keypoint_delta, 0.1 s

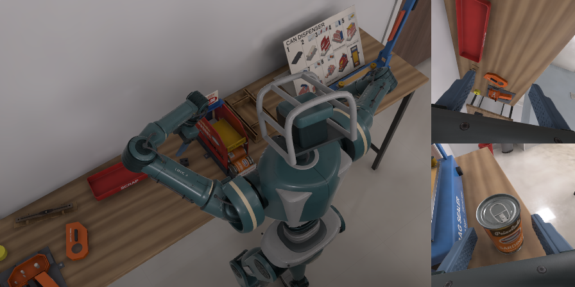R 538 1525 1263, 80 49 33, 39 -1 -92, 79. L -204 1274 904, -48 86 -18, 56 15 -81, 78. Base. Camera 1582, -3 82 58, 100 4 0

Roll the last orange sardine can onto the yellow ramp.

R509509503514500463483501537 L500500500 B500500500
